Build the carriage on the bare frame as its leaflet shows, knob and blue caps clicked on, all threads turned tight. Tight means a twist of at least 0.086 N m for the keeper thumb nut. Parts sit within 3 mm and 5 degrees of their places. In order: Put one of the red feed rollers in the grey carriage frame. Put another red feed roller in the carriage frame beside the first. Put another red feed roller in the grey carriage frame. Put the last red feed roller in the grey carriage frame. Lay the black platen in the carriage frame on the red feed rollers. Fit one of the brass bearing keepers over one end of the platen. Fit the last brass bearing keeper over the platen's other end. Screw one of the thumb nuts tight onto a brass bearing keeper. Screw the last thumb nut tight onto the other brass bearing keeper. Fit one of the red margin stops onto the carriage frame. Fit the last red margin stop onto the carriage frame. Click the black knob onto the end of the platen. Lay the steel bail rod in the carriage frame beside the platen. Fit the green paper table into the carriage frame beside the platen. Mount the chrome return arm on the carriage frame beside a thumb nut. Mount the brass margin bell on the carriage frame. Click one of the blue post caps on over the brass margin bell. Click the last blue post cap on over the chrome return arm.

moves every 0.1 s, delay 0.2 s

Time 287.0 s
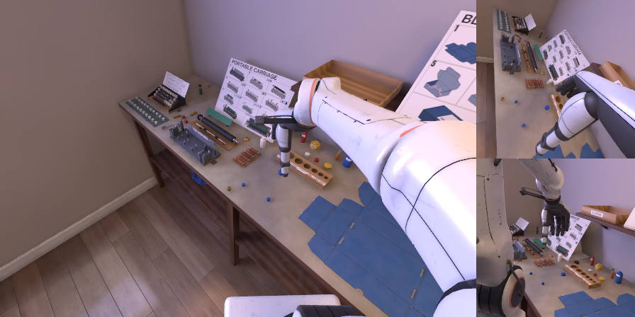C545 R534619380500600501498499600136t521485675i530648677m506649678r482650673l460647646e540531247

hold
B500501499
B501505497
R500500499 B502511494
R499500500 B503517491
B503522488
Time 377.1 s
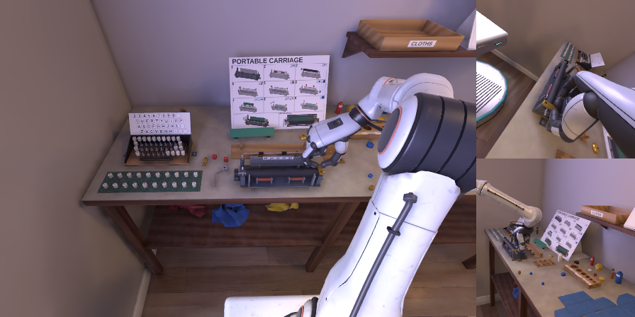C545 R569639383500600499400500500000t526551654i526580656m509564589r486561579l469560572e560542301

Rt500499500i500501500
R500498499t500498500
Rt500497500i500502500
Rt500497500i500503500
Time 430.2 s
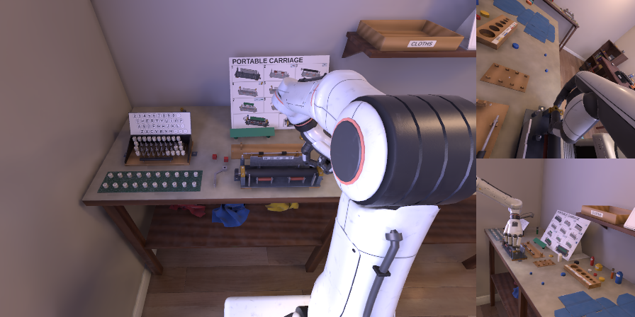C545 R570638380500600502595500469000t521550654i526579656m510564589r486561579l469560572e539535289

R501499502500494500500t500499500
R501500502500485500500t501499500i500501500
R501500501500475500500t501498500i500501500
R501499500500468500500t501497500i499503500
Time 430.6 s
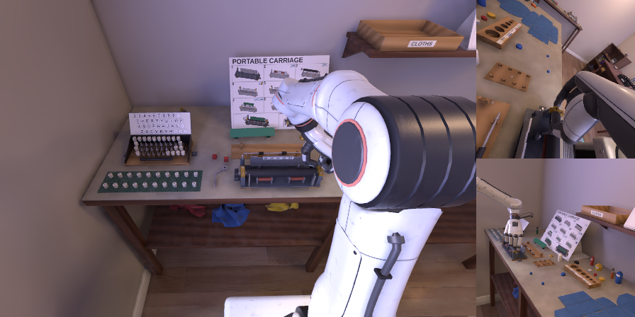C545 R570638381500600501597501475004t520548654i526581656m510564589r486561579l469560572e539534288

R501499499500464500500t500497499i499503499
R501499499500463500500t500498500
R501498500501463500500t501500500i499503500m500499505r500499502l500499502
R501498500501463500500t503502501i500502501m500498510r500499506l501497507
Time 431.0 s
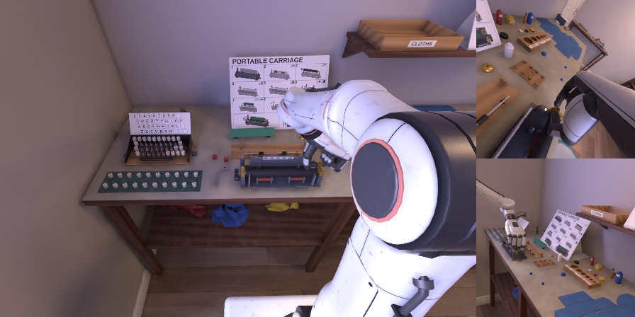C545 R570639381500600500596500526009t521545654i525584656m510564589r486561579l469560572e540531272

R500499500501466500500m499497511r500498505l501498505
R500499499502479501500m499499509r500497509l501498507
Rm500500503r500498506l500500504
Rm500501503r500499506
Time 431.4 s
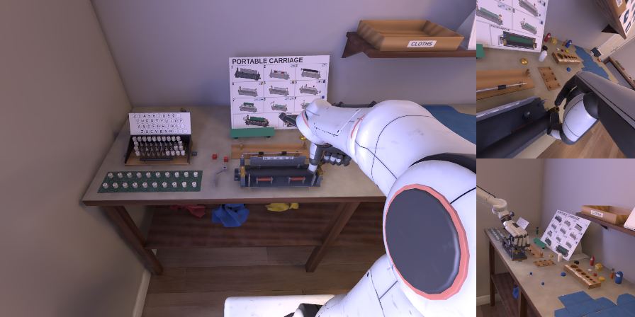C545 R570638382500600499574500567007t523546654i525587657m509562598r486560585l469557578e540530263

R501499500m500501503l501500502
Rt501503500i500497500r500500503l501499503
Rt500505500i500495500m500500502
Rt501500500i500495500
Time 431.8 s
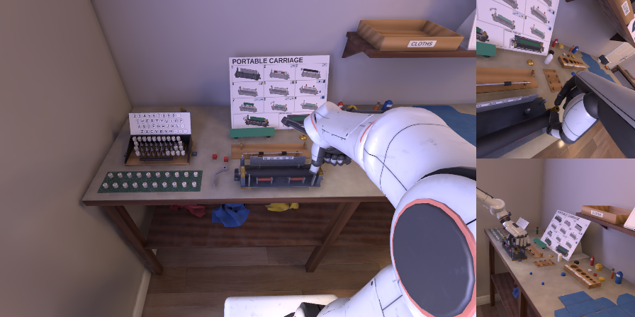C545 R570638382500600501569500572007t524546655i525587657m509562604r486557592l469557582e540530261

Rt500499500i500495500
Ri501495500
Rt501506497i501495497m500500499r500500499l501500499
Rt502512495i502491494m500500496r500500496l501500496
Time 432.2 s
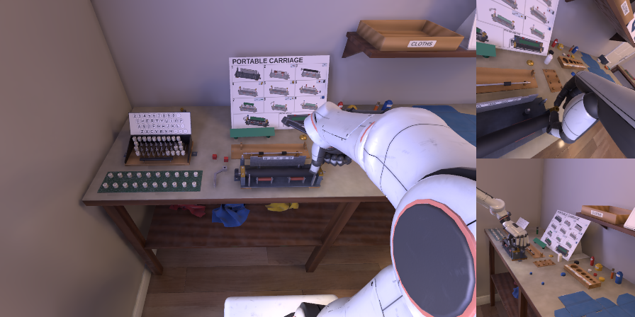C545 R570638382500600501569500572004t524546655i525582657m509562605r486557594l470556584e540530261

Rt502516493i502488492m500499495
Rm500500495r500500496l501501496
Rt501515494i502487494m500500495r500500496l501501496
Rt501513495i502489495m500500496r500500496
Rt500508497i501493497m500500496r500501496l500501497
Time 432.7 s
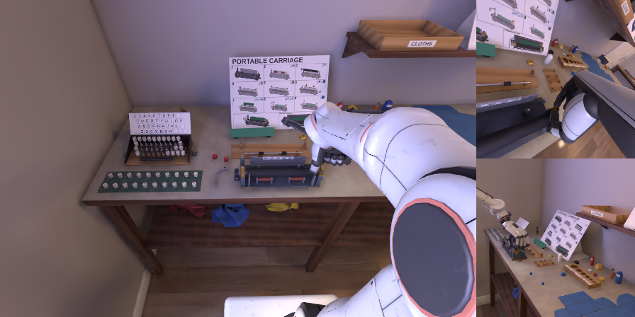C545 R570638382500600501569500572000t525549654i526580656m509561600r486557590l470556580e540530261

Rt500507497i501495497m500500496r499501496l500501497
R500499500500501500500m500500496r499501496l500501497
R500499500500507500500i501494497m500500496r499501496l500501497
R500500499500514500500m500501497
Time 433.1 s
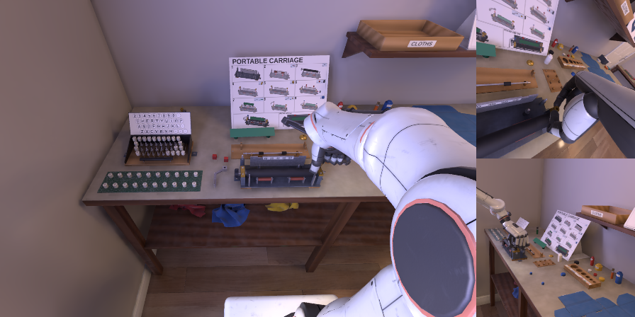C545 R570638382500600501569500572001t524549654i526580657m509562595r486558585l470558576e540530261

R500499499500518500500i501493497m500501497r500502498l500501498
R500499499500519500500t502509496i502492496m500502498
R500499499499518500500t502511496i502491495r500502499
R500500499499518500500t503512495i502489494
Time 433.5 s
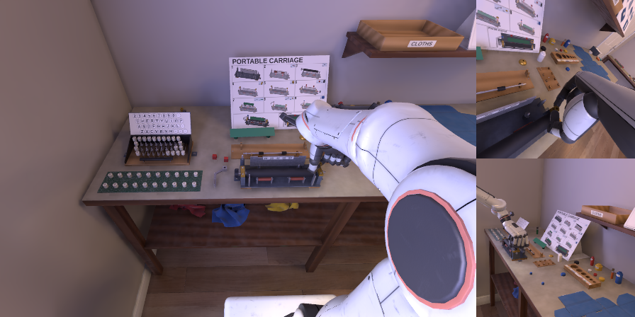C545 R570638381500600502581499558001t523549654i526580656m509562590r486559581l469559573e540530264

R500500500499518500500t503513494i502488494r499501499
R500499499499518500500t504514494i502488494
R500499499500518500500t505515493i502488493
R500500499500518500500
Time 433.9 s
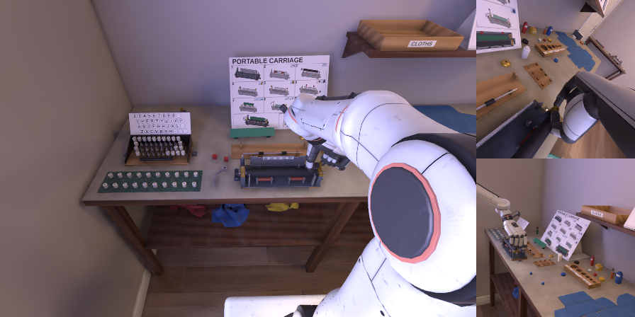C545 R570638381500600501594500534002t522549654i526580656m509564589r486560580l469559572e540531271

R500499499499518500500
R500499500499518500500
R500500500499518500500
R500500499500518501500
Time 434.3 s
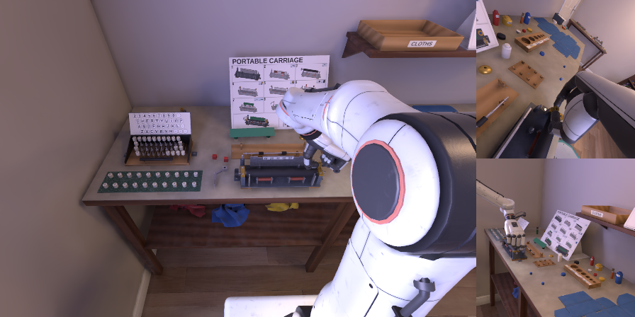C545 R570638381500600502600500506001t522549654i526579656m509564589r485561580l469559572e540532279

R500499499500518501500
R500499499499517500500
R500500499499511500500
hold
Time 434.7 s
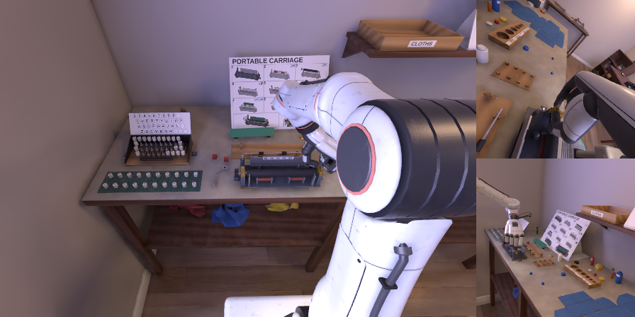C545 R570638381500600502598501479001t521549654i526579655m509564589r485561580l469559572e539534287

R500499500t508515494i502489495
hold
Rt506511495i502491496
R501499501t501504498i500497498
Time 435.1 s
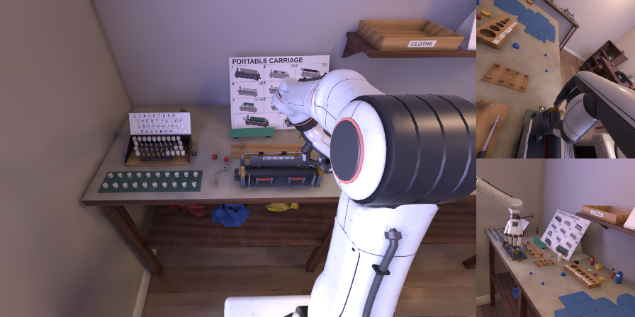C545 R570638381500600501595500469001t521550654i526580656m509564589r485561580l469559572e539535290

Rt499499500i500500499
R501498501t500499500i500501500
Rt500498500i500501500
R500493500t501498500i500502500
R500488499t501497499i500502499
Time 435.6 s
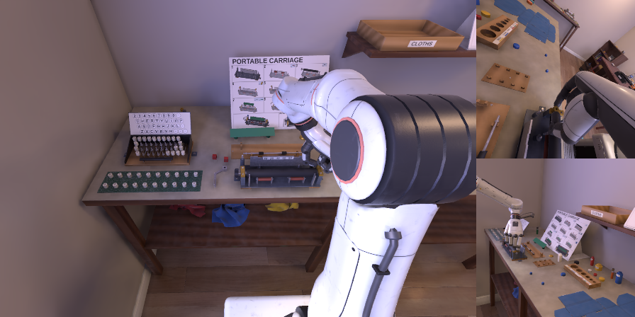C545 R570638381500600501595500470004t520548655i526581656m509564589r485561580l469559572e539535290

R500485499i500502499
R501486499t501500500i499503500m500499506r500500504l501498504
R501492499t502501501i499503501m500499508r501498505l500498504
R500497499t503502501m500499508r501497510l500497508
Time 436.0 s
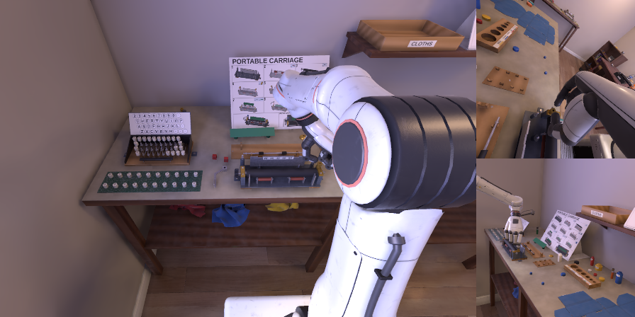C545 R570633381500600501595501470008t521545654i526584655m509564589r485561580l469559572e539535288

Rm499500509l500499505
Rm500500503r500500505l500500504
R498499502t501497500i500503500m500500503r500500503l501500502
R484497515501494500500t500496500i499504500m500500503r499500503l501500502
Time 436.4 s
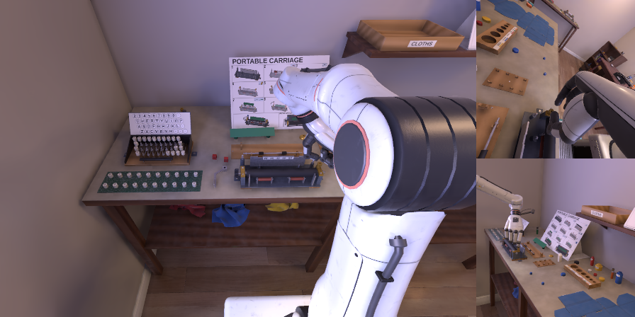C545 R570632381500600501595500470007t524547655i525587656m509562601r486558590l469557580e539534288

R469495529503488500500m500499505l501500502
R463493536504487499500i500501500m500500503l500500502
R463493537504486499500r500500501
R462493537504486500500l501499501
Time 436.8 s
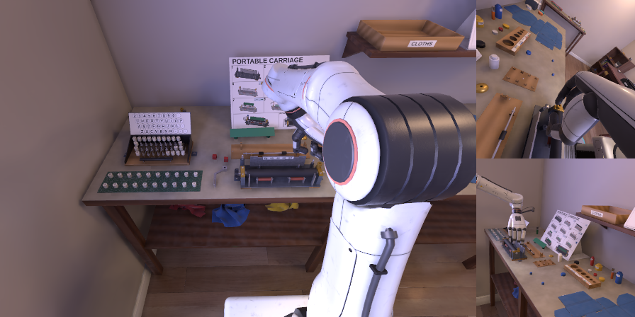C545 R561630389500600503598501481012t524543655i525591656m509562605r485558593l469556583e538535290

R462492536504486501500l501499501
R463492536504486501500
R463492536504486501500
R463493536505486501500
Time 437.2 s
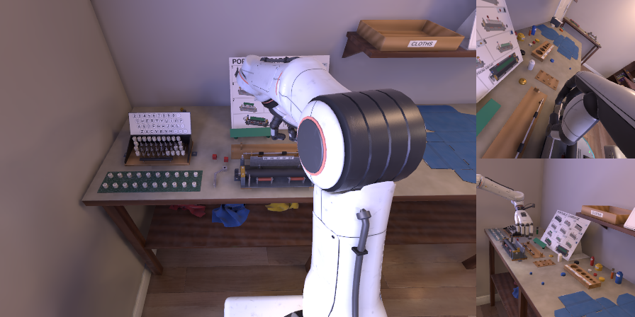C545 R544627406500600508600500502013t524542655i525591656m509562605r486557594l470555584e533538297

R463492537505485502500
R463492537505485502500
R464492536505486502500
R464492537504486502500
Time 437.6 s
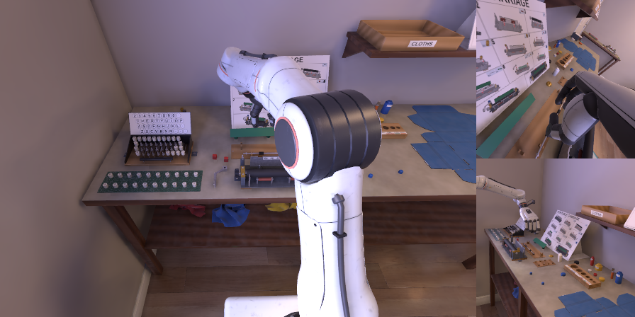C545 R525624425496599512597500525013t524542655i525591656m509562605r486557594l470555584e526544306

R463492537504485502500
R463492537505485502500
R466492534505487503500
R479494522503492502500
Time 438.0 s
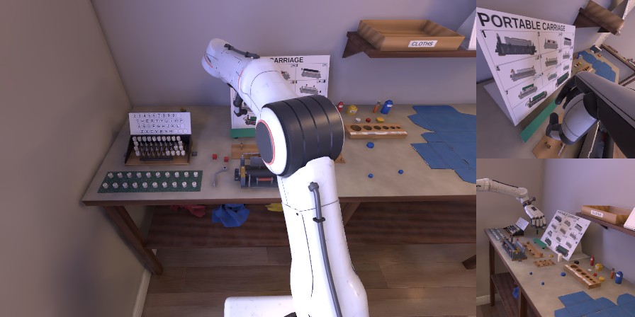C545 R511622439493599515590500543013t524542655i525591656m509562605r486557594l470555584e522549312

hold
R501498500502499501500
hold
hold
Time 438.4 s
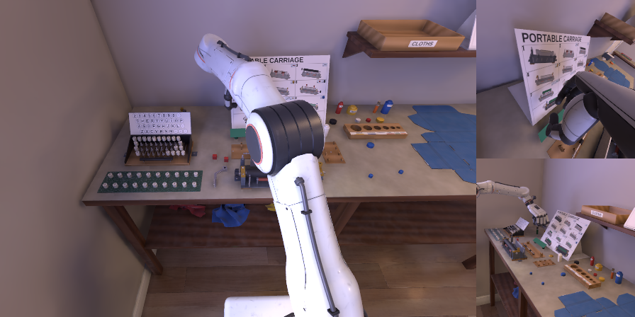C545 R503620446490598516586500552013t524542655i525591656m509562605r486557594l470555584e519554317

R502499500
hold
B501502500
B504510500
